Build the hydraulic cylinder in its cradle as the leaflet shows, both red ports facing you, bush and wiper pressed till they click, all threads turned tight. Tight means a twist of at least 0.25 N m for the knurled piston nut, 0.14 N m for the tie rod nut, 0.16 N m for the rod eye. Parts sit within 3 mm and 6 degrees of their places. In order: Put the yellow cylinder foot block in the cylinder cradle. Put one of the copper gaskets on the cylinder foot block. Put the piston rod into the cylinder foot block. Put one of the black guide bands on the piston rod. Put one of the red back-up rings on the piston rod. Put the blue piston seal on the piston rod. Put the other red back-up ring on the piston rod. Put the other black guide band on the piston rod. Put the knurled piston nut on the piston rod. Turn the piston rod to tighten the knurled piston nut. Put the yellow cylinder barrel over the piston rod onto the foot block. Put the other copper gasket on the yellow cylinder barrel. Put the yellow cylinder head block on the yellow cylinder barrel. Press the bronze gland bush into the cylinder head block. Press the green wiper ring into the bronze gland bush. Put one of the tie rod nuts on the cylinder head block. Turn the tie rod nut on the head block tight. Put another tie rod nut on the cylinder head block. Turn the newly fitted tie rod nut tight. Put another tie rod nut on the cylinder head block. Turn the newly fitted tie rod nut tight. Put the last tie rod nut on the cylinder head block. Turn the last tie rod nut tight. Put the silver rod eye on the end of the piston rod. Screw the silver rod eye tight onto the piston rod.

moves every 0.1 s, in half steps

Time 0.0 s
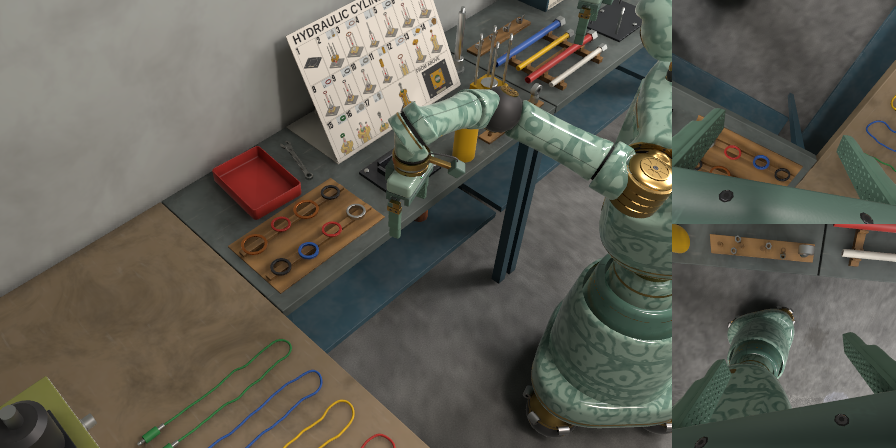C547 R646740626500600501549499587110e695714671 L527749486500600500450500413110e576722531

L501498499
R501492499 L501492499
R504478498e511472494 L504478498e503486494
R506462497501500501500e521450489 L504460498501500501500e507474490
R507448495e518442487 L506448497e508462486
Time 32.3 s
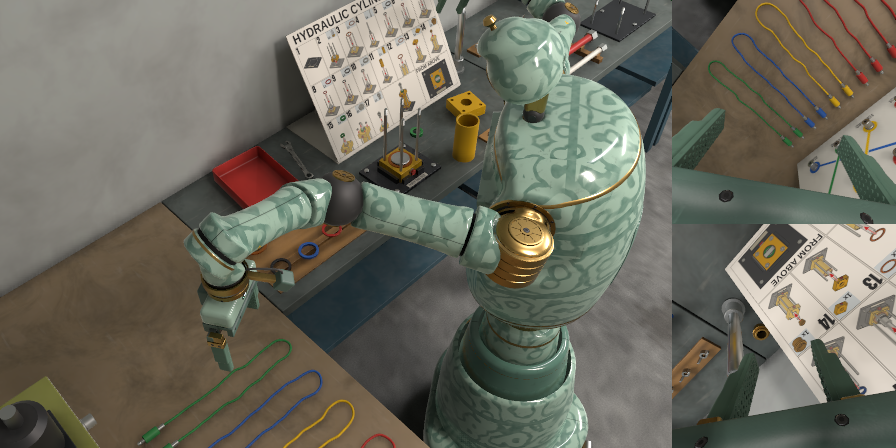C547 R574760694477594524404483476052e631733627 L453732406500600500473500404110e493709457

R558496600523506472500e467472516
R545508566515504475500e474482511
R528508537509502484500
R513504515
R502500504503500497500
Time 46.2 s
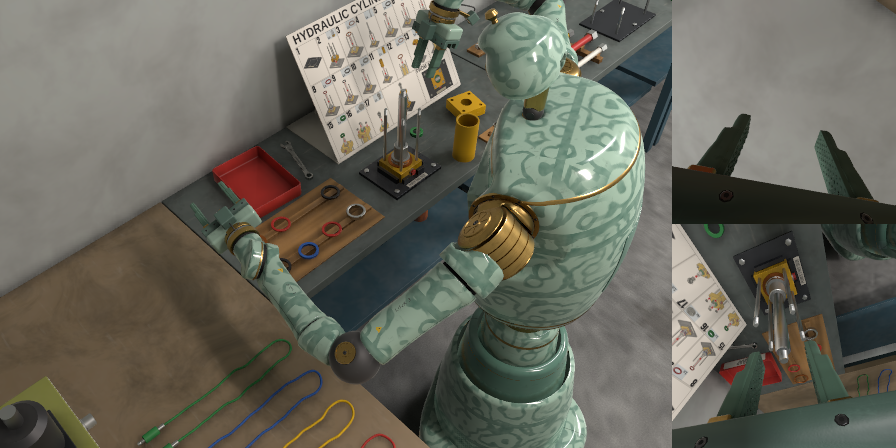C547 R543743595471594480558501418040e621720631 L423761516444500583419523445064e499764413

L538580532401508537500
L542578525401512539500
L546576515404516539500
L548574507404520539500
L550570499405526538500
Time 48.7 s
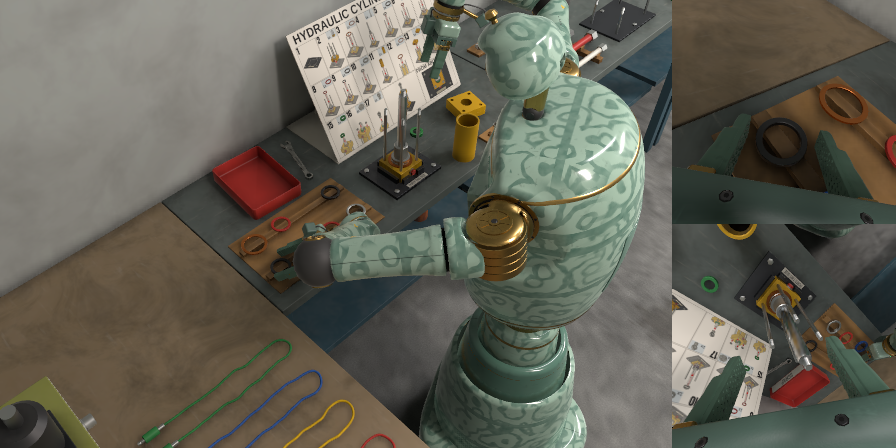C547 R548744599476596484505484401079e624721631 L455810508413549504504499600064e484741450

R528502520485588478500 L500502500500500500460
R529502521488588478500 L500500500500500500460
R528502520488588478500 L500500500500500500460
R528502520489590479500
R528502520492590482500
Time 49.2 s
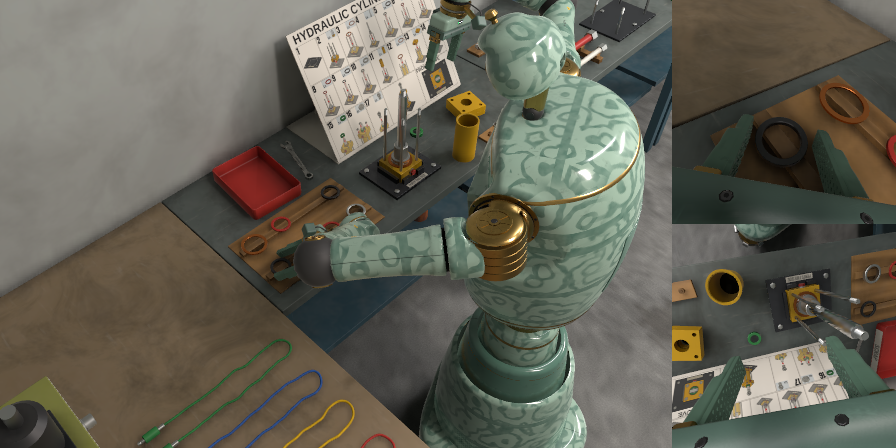C547 R556745605484598489427481435079e628721630 L455810508413549504504499600048e484741450

R528502520494590483500 L501498499500500500460
R528502520494590483500 L501498499500500500490
R528502520494590483500 L500498500500500500490
R528502520495590485500 L500498500500500500490
R528502520498590487500
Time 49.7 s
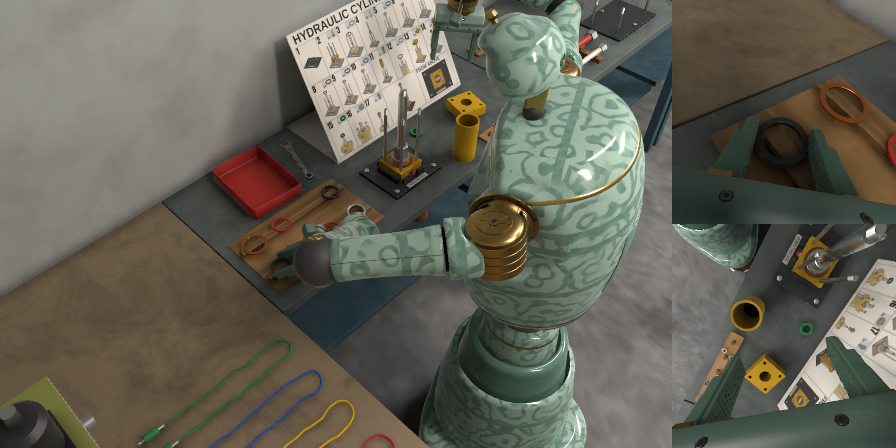C547 R563746611491599495401492514079e632721629 L455810508413549504504499600048e484741450

R528502520500590489500
R528502520500590489500
R526502519501588490500
R522502515502572491500
R517500511503552494500
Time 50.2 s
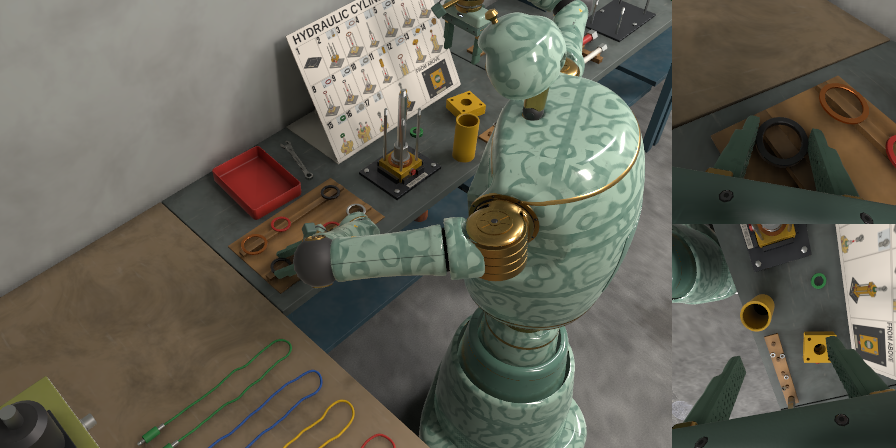C547 R570746616498600500439499579079e636721627 L455810508413549504504499600048e484741450

R509500505501528496500
hold
R500500500500502500500
R500498500500500500500
hold
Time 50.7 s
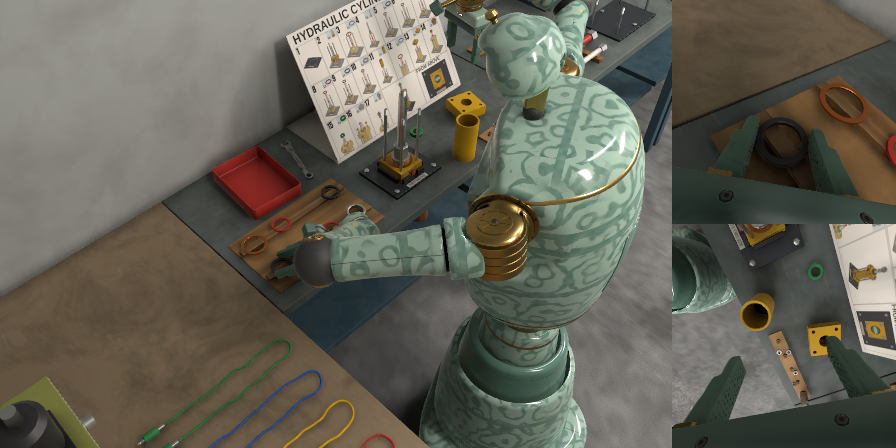C547 R570746616499600500446499584079e636721627 L455810508413549504504499600048e484741450

hold
L501476501
L507450507
L527434530500506500500
L548432557500514500500
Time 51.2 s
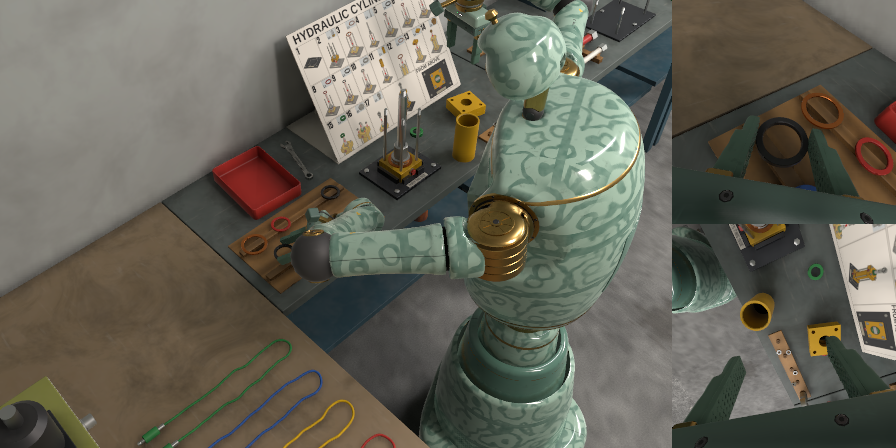C547 R570746616499600500445499584079e636721627 L459799513413549507507499600048e483737450

L561430575501526501500e500464538
L566432582501538501500
L568434582500544500500
L570436583500548500500
L571436585500548500500
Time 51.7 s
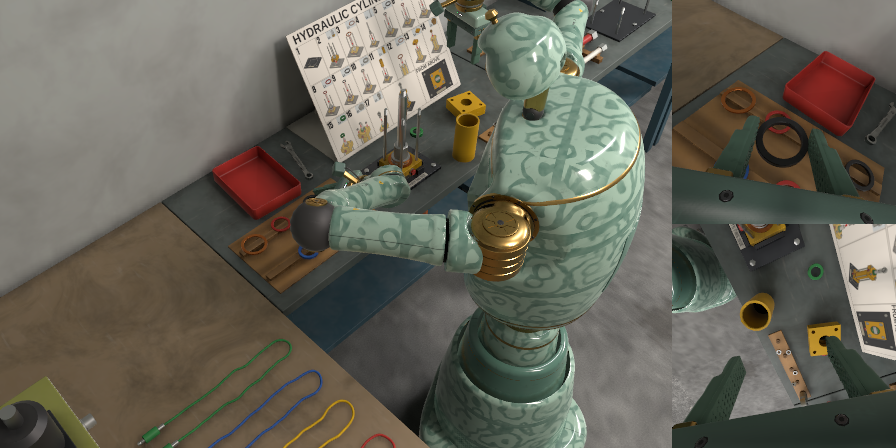C547 R570746616499600500445499584079e636721627 L477781535422549538544500590048e483726459

L571434585501548499500e508444527
L573434583501550499500
L576434583500550500500
L574434582500548500500
L574434582501548499500
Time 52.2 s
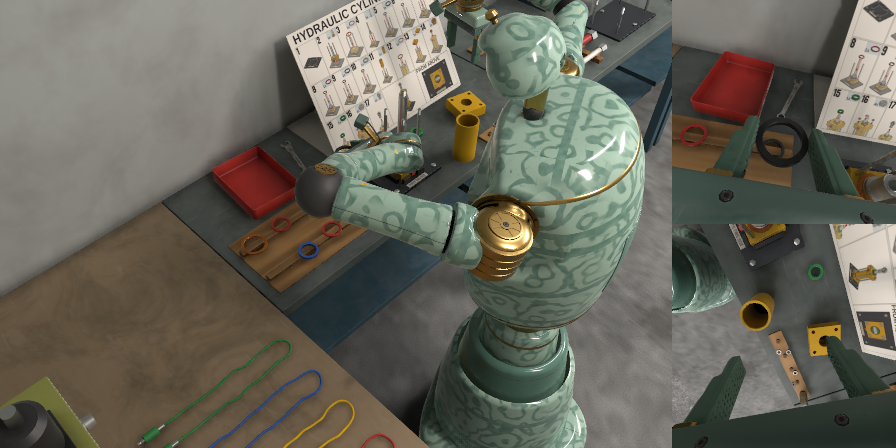C547 R570746616499600500445499584079e636721627 L498764558446549568578500562048e486712466

L574434582501550499500
L575434580501550499500
L575434580501550499500
L578438580501550499500
L581454583501548499500
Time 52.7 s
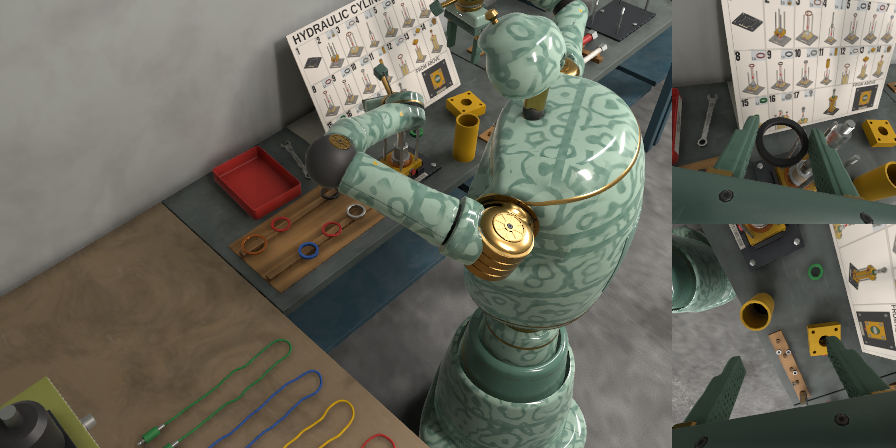C547 R570746616499600500445499584079e636721627 L519747580482550585598500520048e491701472

L581472580501546499500
L563488564501536499500
L541496544501524499500
L519498520501512499500
hold
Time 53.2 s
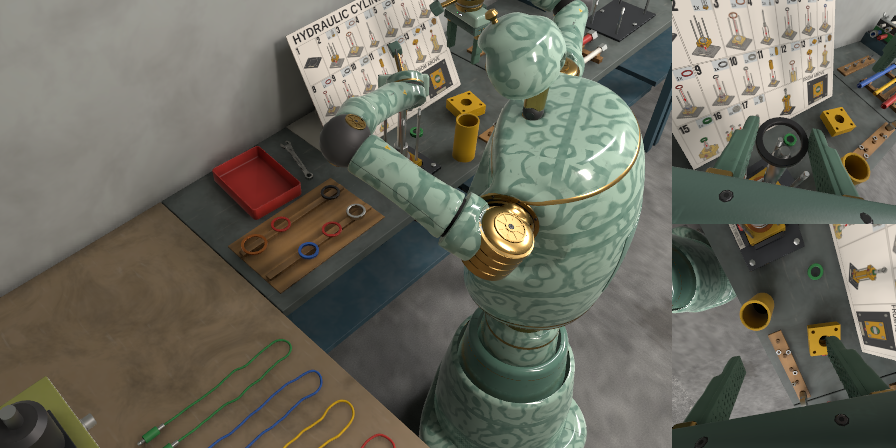C547 R570746616499600500445499584079e636721627 L532745592503550587600500496048e498699482

hold
L500500500500500500500
L500502500
L506516497501500501500
L511534494501502501500
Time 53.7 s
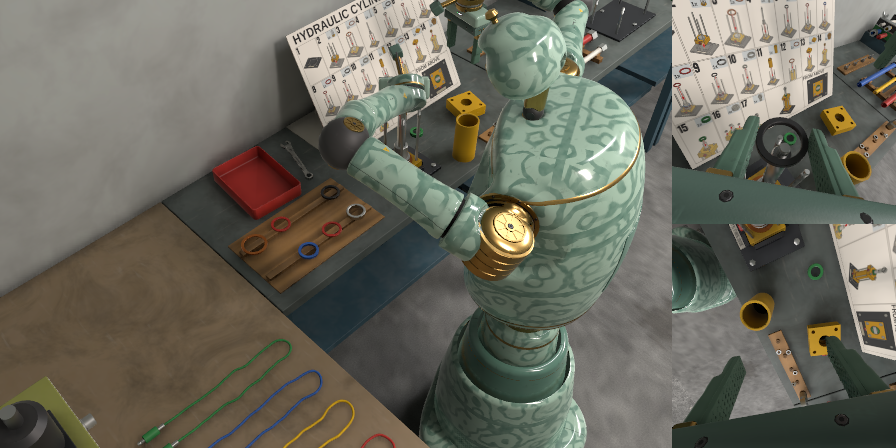C547 R571746616499600500445499584079e636721627 L532748592503549587600500496048e497700483

L508558494
L504578496
L503590500
L501598499
L503606497
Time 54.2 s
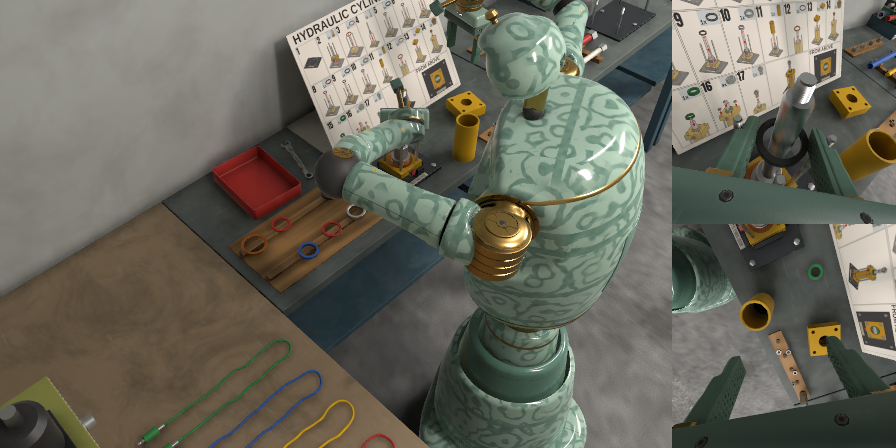C547 R570746616499600500445499584079e636721627 L533771592504549587600500495048e494720485

L501610499
L503590500
L501562499
L500532497
L500510497
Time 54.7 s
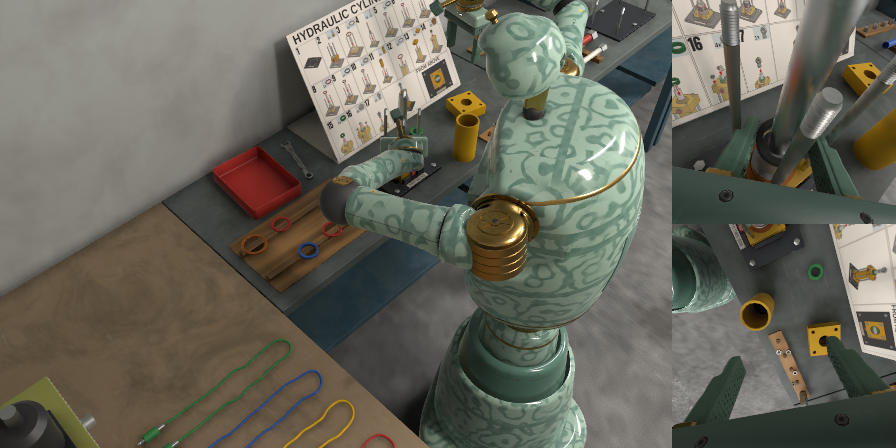C547 R570746616499600500445499584079e636721627 L533789592504549587600500495048e495739485

hold
hold
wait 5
L500504500
L499512501501500501500
L499516501
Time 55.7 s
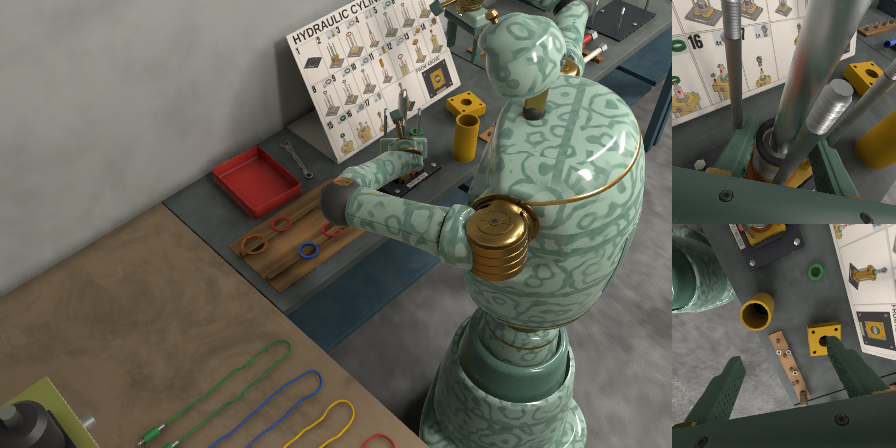C547 R570746616499600500445499584079e636721627 L533790592503549587600501496048e496740485

L500514500
L500508500
hold
hold
L500510500
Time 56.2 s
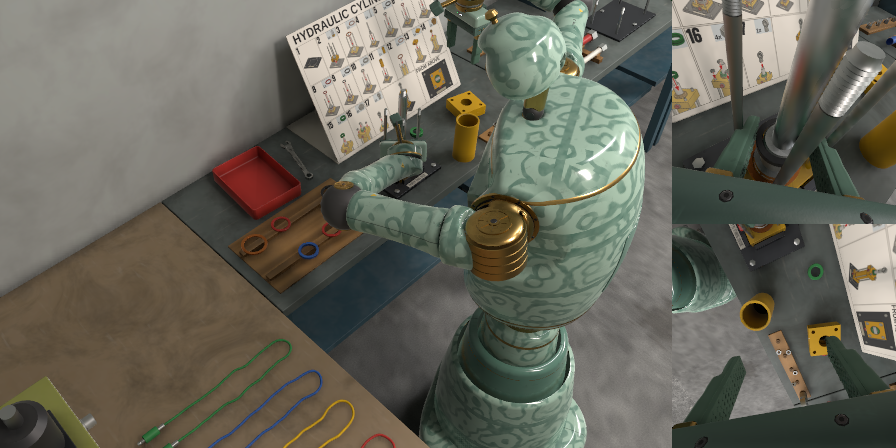C547 R570746616499600500445499584079e636721627 L533792592503549587600501495048e496742485

L500522500
L500526500
L501526499
L501524499
L503518500
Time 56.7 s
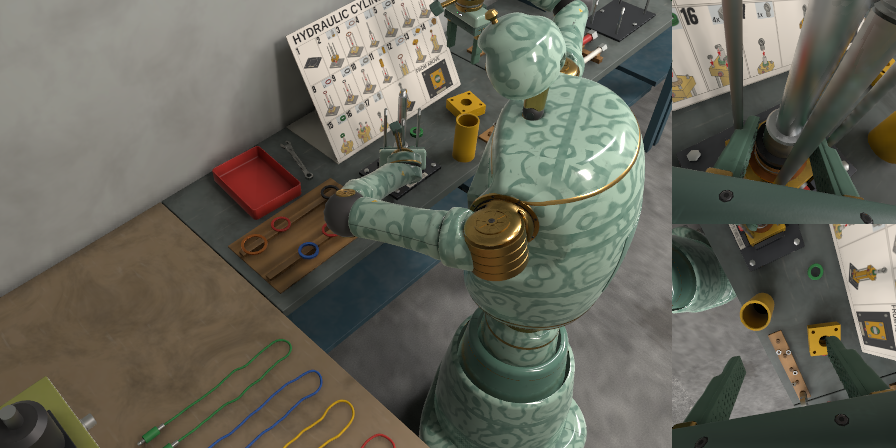C547 R570746616499600500445499584079e636721627 L532799592503549587600501496048e497747485

L500510500
hold
hold
L501500499499500499500
L501500499499500499510
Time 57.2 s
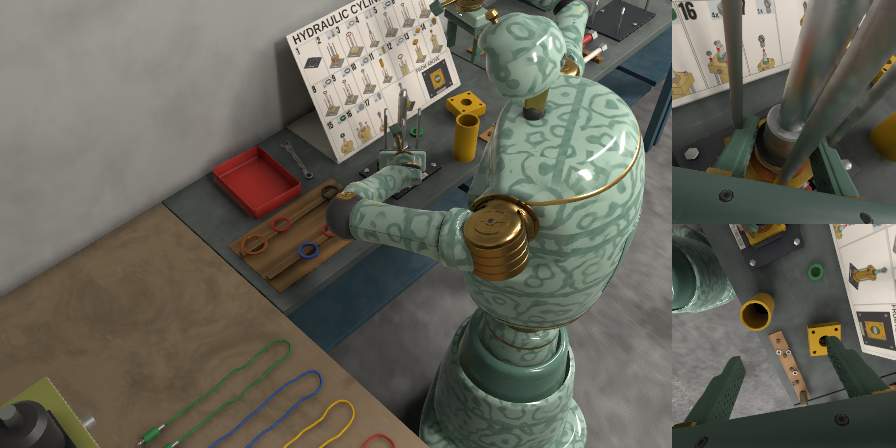C547 R570746616499600500445499584079e636721627 L532800592504548587600501496048e498749484

L501500499500500500503
L501500496
L499494475
L496488448
L493484425e465500438
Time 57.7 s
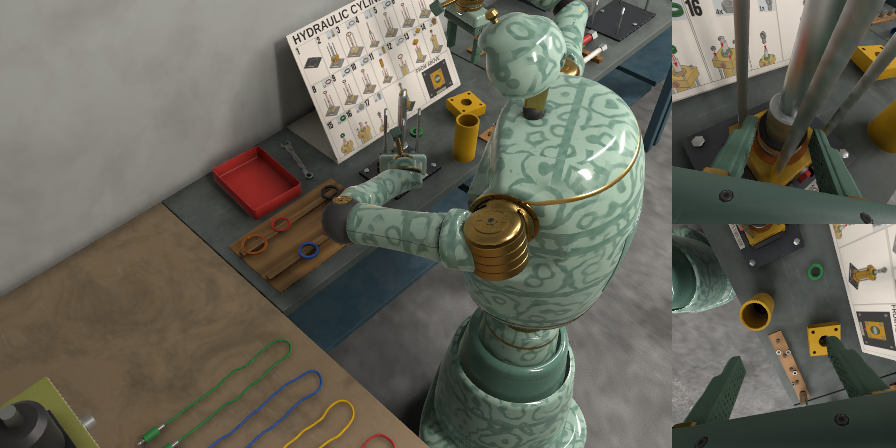C547 R570746616499600500445499584079e636721627 L532799587503548587600501496051e495748480

L482484416500498500513e464500424
L446490423500482500500e471508419
L408500437500462500500e481522426
L382508445499440499500e496542439
L369510450499422499500e511556459
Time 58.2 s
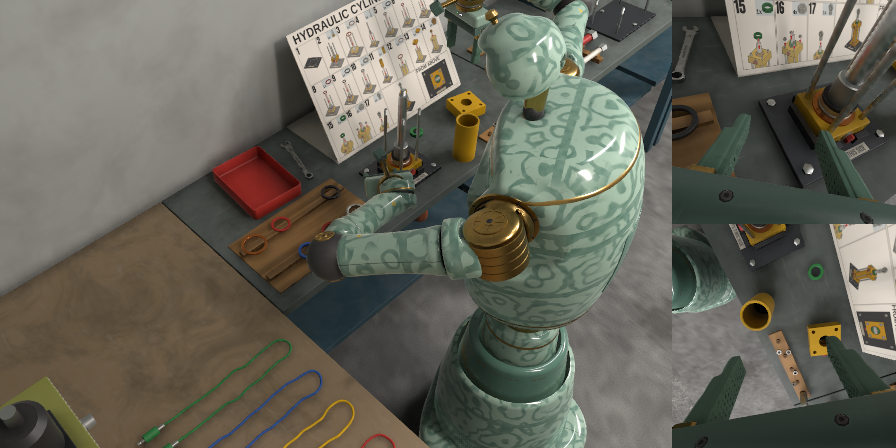C547 R570746616499600500445499584079e636722627 L514798567481549585598500522064e489753460

L365510449499414501500
L366512445499414501500
L367512443499414501500
L369510442499412501500
L373510440499414501500
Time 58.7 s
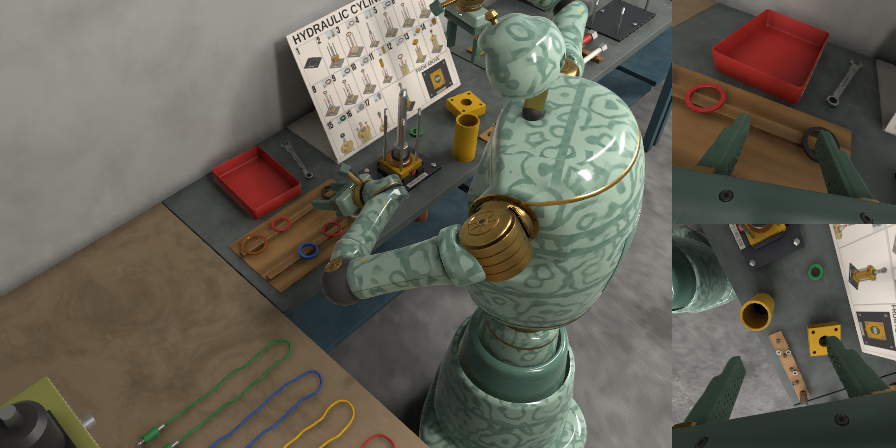C547 R570746616499600500445499584079e636722627 L478800553426549546553500585064e496768458

L383510441497418500500
L410508453499434499500
L441504467500454500500
L471502481499476501500
hold
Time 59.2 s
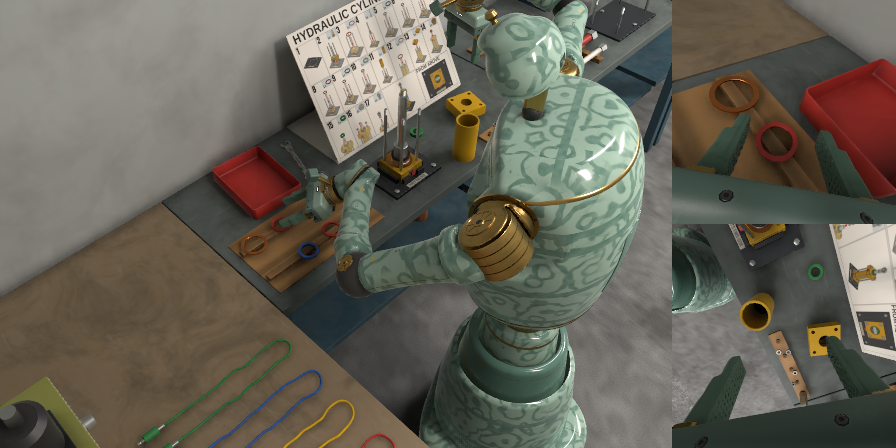C547 R570746616499600500445499584079e636722627 L457802542414550504504500600064e502773467

hold
hold
hold
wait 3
L492520500501500501500
L483538501e497492503
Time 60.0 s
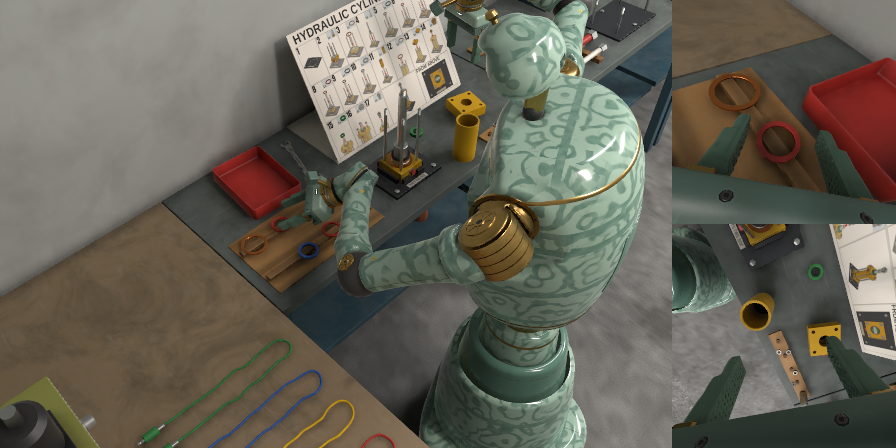C547 R570746616499600500445499584079e636721627 L456806542413550503504500600064e503773467

L482536499
L487524499
L494512500
hold
hold
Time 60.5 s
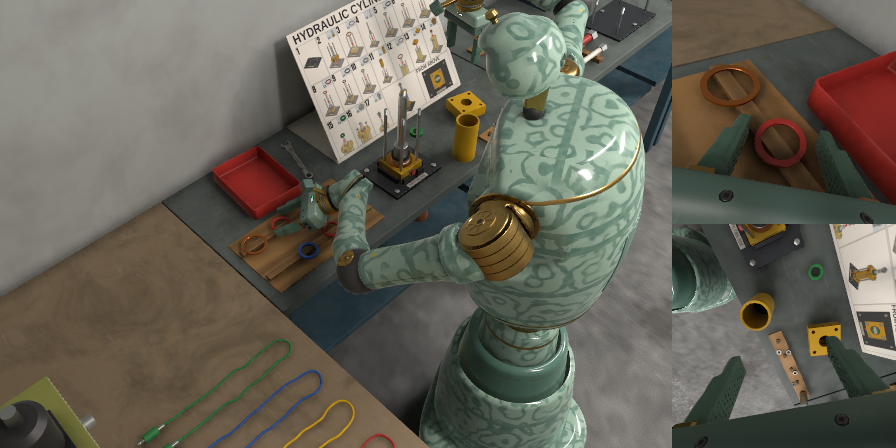C547 R570746616499600500445499584079e636721627 L453810542413549503504500600064e502772468

L501498499500500500460
L501500499500500500460
L501500499500500500460
L500500500500500500490
L500500500500500500490
L500500500500500500490
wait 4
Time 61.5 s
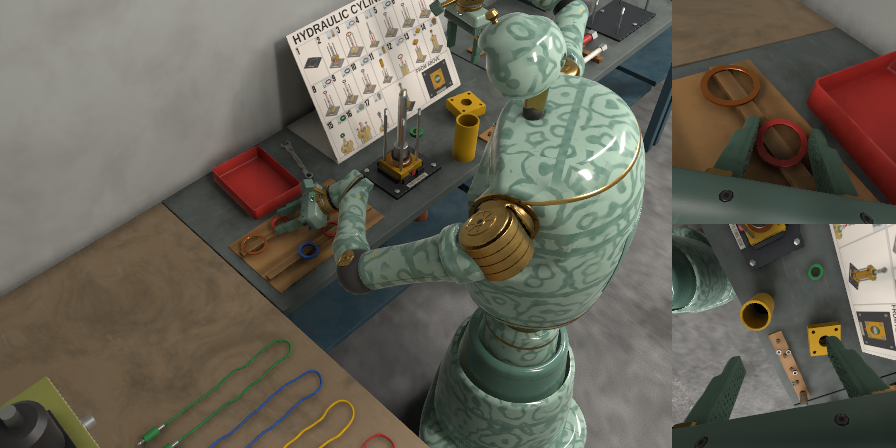C547 R570746616499600500445499584079e636721627 L453810542413549503504500600048e502772468

L501476499
L507452504
L529432519500506500500
L554422536500516500500
L570420548501532501500
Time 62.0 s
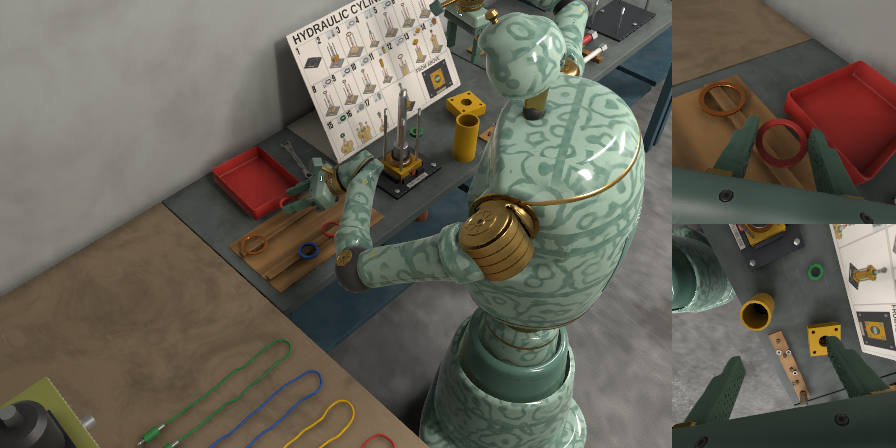C547 R570746616499600500445499584079e636721627 L462795548414550512513499599048e502771469

L577422555501544501500e480474498
L579424556500552500500
L582424556500554500500
L582424556500554500500
L584424556501554499500
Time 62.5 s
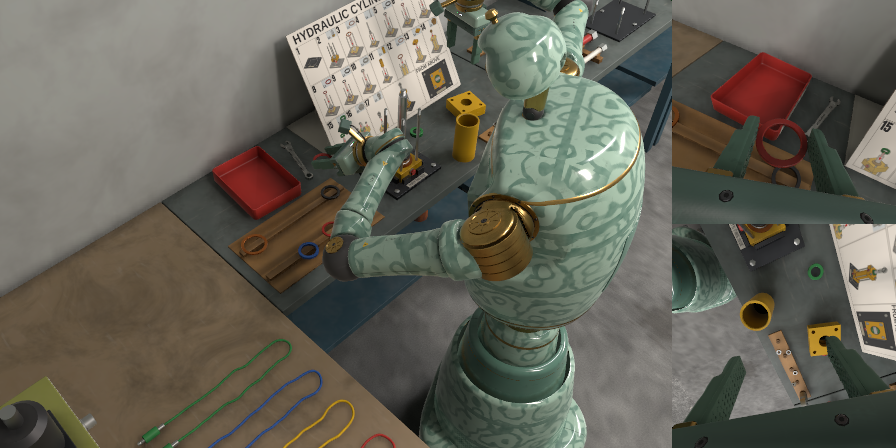C547 R570746616499600500445499584079e636721627 L484774563429549550558500582048e496762469

L586424555501556499500
L586424555500556500500
L586422555500556500500
L587422553501556499500
L590424553501556499500
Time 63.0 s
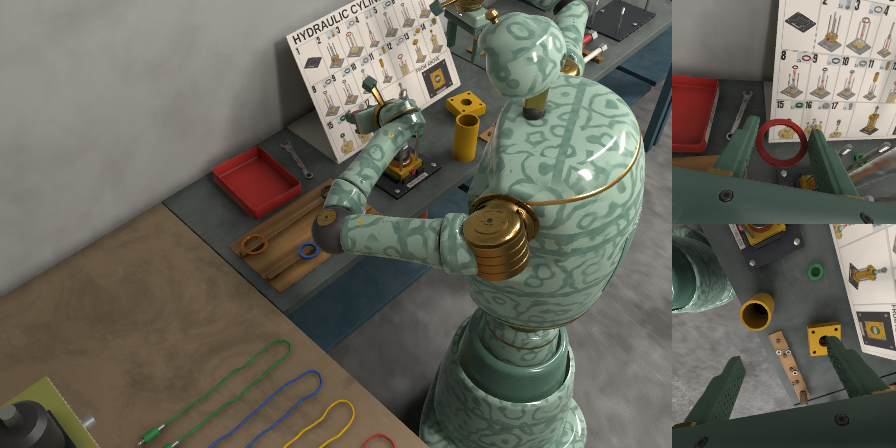C547 R570746616499600500445499584079e636721627 L508753578463549579591500542048e491747474

L591428551503556500500
L597448554503556500500
L597468554501552499500
L580484543501540499500
L555496529501528499500
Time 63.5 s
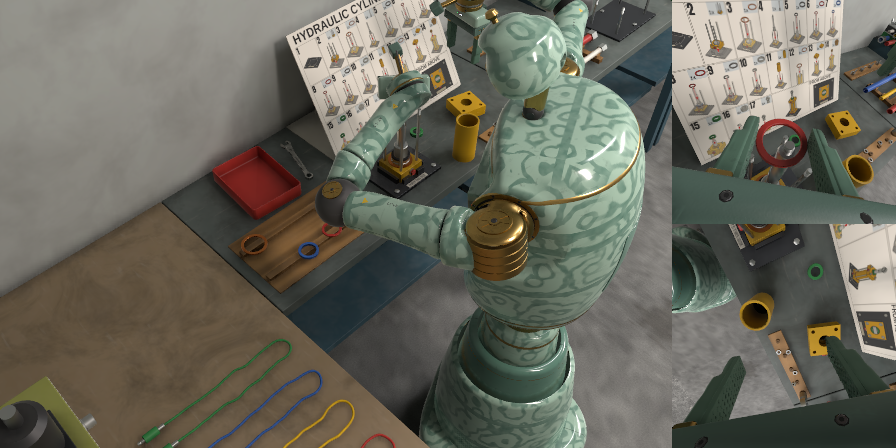C547 R571746616499600500445499584079e636721627 L531743591500549587600501500048e494737483

L529500513500516500500
hold
hold
L500500500
L500502500
L499514501
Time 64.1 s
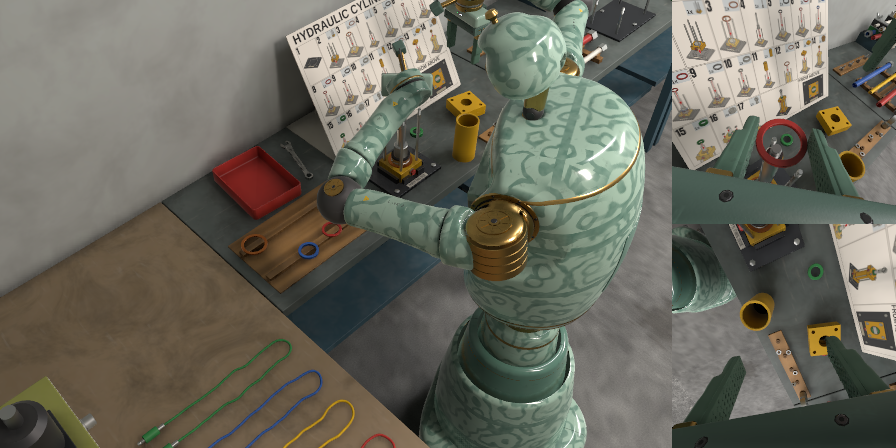C547 R570746616499600500445499584079e636721627 L533744592504549587600501495048e494737484

L497530500500498500500
L497546500e505540494
L499558499
L499568499
L501574499
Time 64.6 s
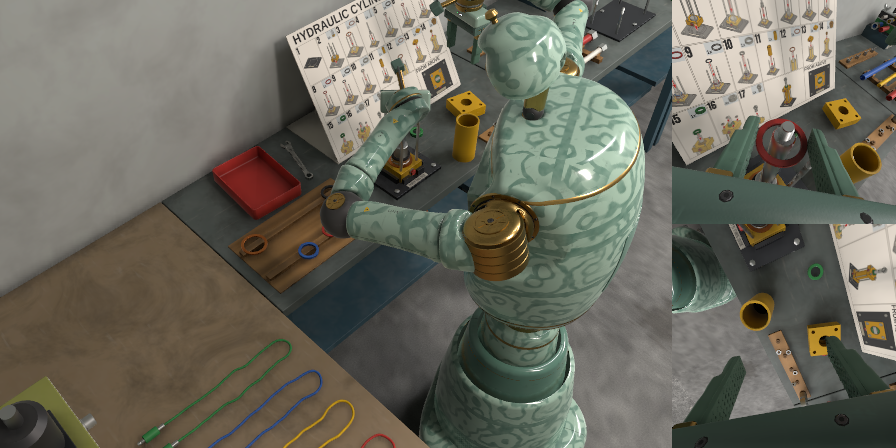C547 R570746616499600500445499584079e636721627 L532757592503549587600501496048e496747482

L501584499
L501590499
L500594500e521562484
L500590500e523560483
L501572499
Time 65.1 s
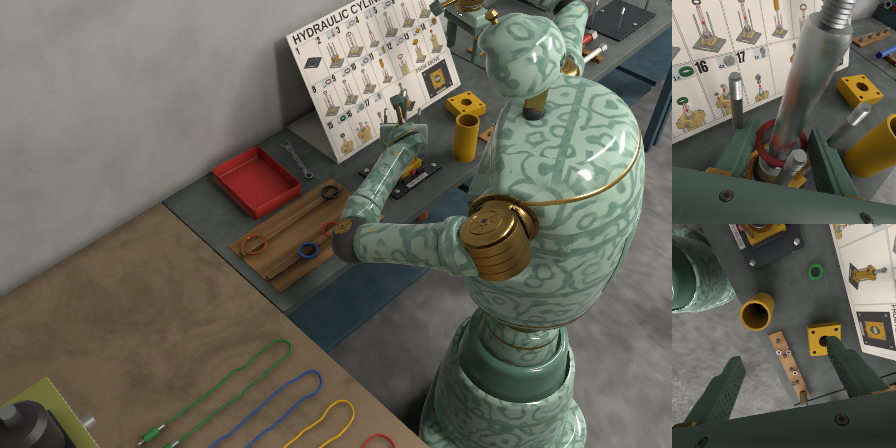C547 R570746616499600500445499584079e636721627 L532782592503549587600501496048e501762478

L501548499
L501524499
hold
hold
hold
hold
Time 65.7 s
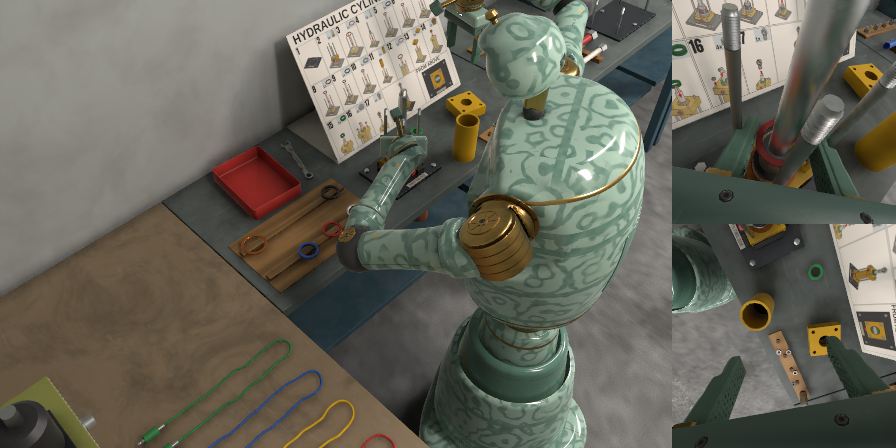C547 R570746616499600500445499584079e636721627 L532788592503549587600501496048e502766477

L500508500
L500516500
L500518500
L500516500
hold
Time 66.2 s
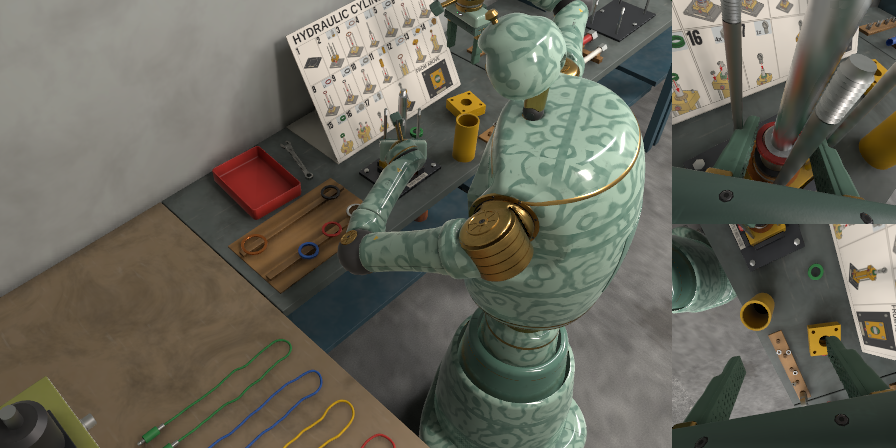C547 R570746616499600500445499584079e636721627 L532792592503549587600501496048e503767477

hold
hold
L500490500
L500480500
L503480500
hold
